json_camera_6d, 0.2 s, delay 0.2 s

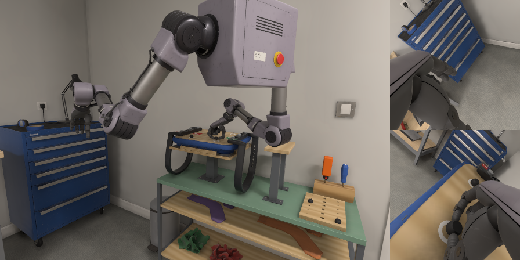R 123 56 1243, -4 98 17, -91 -10 40, 10, tips 15 27 108, 22 61 109, 5 44 68, -12 41 61, -27 39 55. L -518 16 1011, -2 99 17, 56 15 -81, 96, tips 15 12 123, 26 -105 124, 5 -106 125, -16 -106 122, -40 -102 103. Base. Camera 1263, 2 -99 -17
{"right": {"position": [0.123, 0.056, 1.243], "rotation": [-0.411, 0.141, -0.901, -0.911, -0.102, 0.399], "gripper": 0.010, "thumb": [0.015, 0.027, 0.108], "index": [0.022, 0.061, 0.109], "middle": [0.005, 0.044, 0.068], "ring": [-0.012, 0.041, 0.061], "little": [-0.027, 0.039, 0.055]}, "left": {"position": [-0.518, 0.016, 1.011], "rotation": [0.828, -0.080, 0.556, 0.561, 0.152, -0.814], "gripper": 0.096, "thumb": [0.015, 0.012, 0.123], "index": [0.026, -0.105, 0.124], "middle": [0.005, -0.106, 0.125], "ring": [-0.016, -0.106, 0.122], "little": [-0.040, -0.102, 0.103]}, "base": [0.000, 0.000, 0.000]}

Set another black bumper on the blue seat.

{"right": {"position": [0.123, 0.065, 1.245], "rotation": [-0.411, 0.141, -0.901, -0.911, -0.102, 0.399], "gripper": 0.012, "thumb": [0.015, 0.026, 0.108], "index": [0.022, 0.062, 0.109], "middle": [0.005, 0.044, 0.069], "ring": [-0.011, 0.041, 0.061], "little": [-0.027, 0.038, 0.056]}, "left": {"position": [-0.518, 0.015, 1.011], "rotation": [0.828, -0.080, 0.556, 0.561, 0.153, -0.814], "gripper": 0.096, "thumb": [0.015, 0.012, 0.123], "index": [0.026, -0.105, 0.124], "middle": [0.005, -0.106, 0.125], "ring": [-0.016, -0.106, 0.122], "little": [-0.040, -0.102, 0.103]}, "base": [0.000, 0.000, 0.000]}
